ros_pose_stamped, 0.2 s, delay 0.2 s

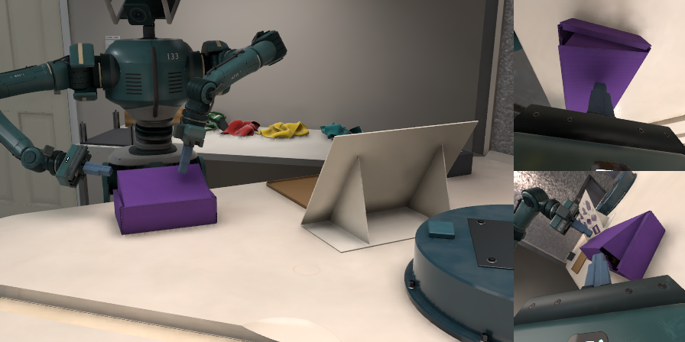R 436 -167 125, 46 88 -10, 67 -42 -61, 0. L 512 25 137, 2 -27 -96, 100 5 1, 0. Base. Camera 2005 -180 542, -93 25 -27, 26 96 -1
right_pose: {position: {x: 0.4362, y: -0.1666, z: 0.1248}, orientation: {x: -0.724, y: -0.159, z: -0.432, w: 0.515}}
right_gripper: {position: 0.0000}
left_pose: {position: {x: 0.5116, y: 0.0255, z: 0.1369}, orientation: {x: 0.685, y: 0.716, z: -0.092, w: 0.100}}
left_gripper: {position: 0.0000}
base: {forward: 0.0000, left: 0.0000, turn_left: 0.000}

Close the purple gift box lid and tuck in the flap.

right_pose: {position: {x: 0.4380, y: -0.1686, z: 0.1327}, orientation: {x: -0.792, y: -0.012, z: -0.381, w: 0.476}}
left_pose: {position: {x: 0.4938, y: 0.0249, z: 0.1134}, orientation: {x: 0.684, y: 0.717, z: -0.094, w: 0.098}}
base: {forward: 0.0001, left: 0.0000, turn_left: 0.000}
